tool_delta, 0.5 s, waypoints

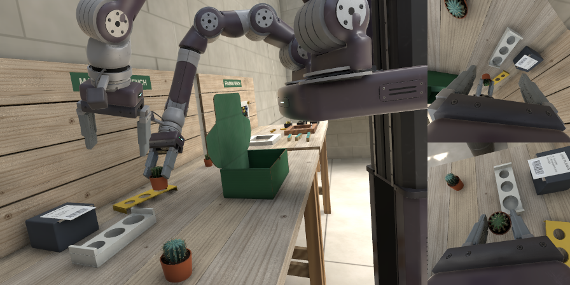R -180 172 729, -27 74 -61, -91 0 41, 49. L -196 56 524, -22 90 39, -97 -26 5, 94. Base. Camera 301, -2 15 99, 99 13 0

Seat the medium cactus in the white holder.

R520497514502501498499 L500500500 B500500500
